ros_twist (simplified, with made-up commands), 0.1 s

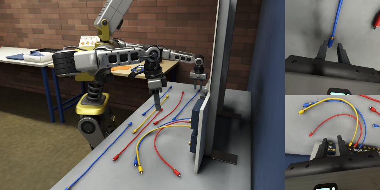R 313 -430 207, 14 0 -99, 0 100 0, 28. L 639 255 31, 8 15 -99, -89 46 0, 29. Base. Camera 264 -1227 569, -1 93 -37, 100 1 -1

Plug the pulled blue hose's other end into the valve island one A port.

right_twist: {linear: {x: 0.000, y: 0.000, z: 0.000}, angular: {x: 0.00, y: 0.00, z: 0.00}}
right_gripper: {position: 0.028}
left_twist: {linear: {x: -0.014, y: -0.020, z: 0.214}, angular: {x: 0.00, y: -0.01, z: -0.18}}
left_gripper: {position: 0.029}
cmd_vel: {linear: {x: 0.000, y: 0.000}, angular: {z: 0.00}}
